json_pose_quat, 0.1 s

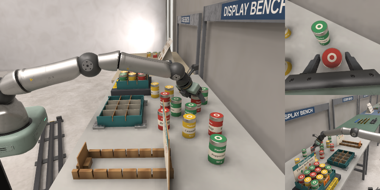R 903 -22 73, 61 28 -74, 41 -91 0, 70. Base. Camera 467 -835 449, 18 91 -36, 98 -21 -5
{"arm": {"position": [0.903, -0.022, 0.073], "rotation": [0.076, -0.912, -0.195, -0.352], "gripper": 0.070}, "base": [0.000, 0.000, 0.000]}

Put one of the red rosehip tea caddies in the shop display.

{"arm": {"rotation": [0.072, -0.913, -0.196, -0.350], "gripper": 0.041}}
